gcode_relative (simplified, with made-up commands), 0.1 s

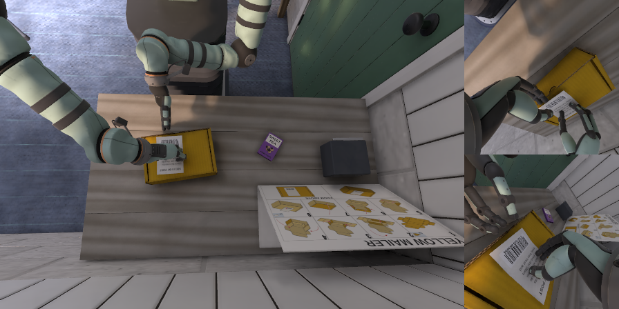R 542 -4 842, 6 1 -100, -9 100 0, 22, tips 12 22 104, 18 56 105, 4 57 105. L 451 -19 861, 99 10 -11, 9 16 98, 18, tips 12 -26 105, 17 -53 105, 4 -60 106. Base. Camera 671 124 1500, -20 7 -98, 1 100 7

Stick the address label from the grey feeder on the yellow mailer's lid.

T1 G91 G1 X0.0 Y0.0 Z0.0 A0.0 B0.0 C0.0 S22.1
T2 G91 G1 X-0.8 Y-0.3 Z0.0 A0.0 B-0.2 C0.0 S14.4
T2 M100 (middle) 0.0 0.9 -0.1
